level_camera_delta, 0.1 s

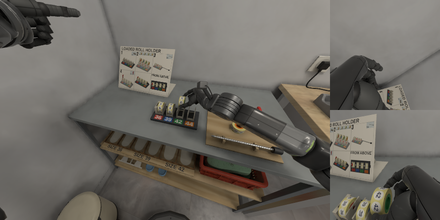R 76 335 432, -68 65 34, 30 -17 94, 34, tips 16 13 125, 15 79 126, 6 45 62, -10 43 56, -22 42 51. L -264 0 349, 28 8 96, 96 -5 -28, 72, tips 15 12 123, 15 -105 124, 6 -44 75, -10 -40 66, -21 -39 60. Base. Camera 1267, -3 67 74, 100 4 0

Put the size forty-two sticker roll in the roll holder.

R499503500501501501484t501519497i502482497m500499501r500499500l500500500 L500500500500500500499t500500500i500500501m500500500r500500501l500500500 B500500500
